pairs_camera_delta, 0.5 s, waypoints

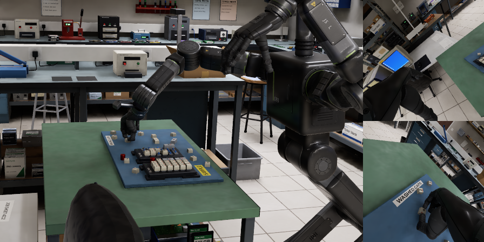R -207 77 1960, -4 97 25, -51 -23 83, 5, tips 18 32 107, 18 60 108, 6 43 74, -10 40 66, -22 39 60. L 160 -128 1229, -4 97 25, 96 -3 27, 96, tips 15 12 123, 21 -106 124, 4 -106 125, -13 -107 122, -28 -104 102. Base. Camera 589, 4 -97 -25

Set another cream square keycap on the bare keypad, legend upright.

R: position x=+2 y=-4 z=-5 rotation rx=+0.2 ry=-1.8 rz=-0.6 grip=-5 thumb thumb_x=+1 thumb_y=+5 thumb_z=-3 index index_x=+1 index_y=-7 index_z=-4 middle middle_x=+0 middle_y=+0 middle_z=-6 ring ring_x=+0 ring_y=+0 ring_z=-5 little little_x=+2 little_y=+1 little_z=-5 | L: position x=+0 y=+0 z=+0 rotation rx=-0.2 ry=+0.0 rz=+0.0 | base forward=+0 left=+0 turn_left=+0.0
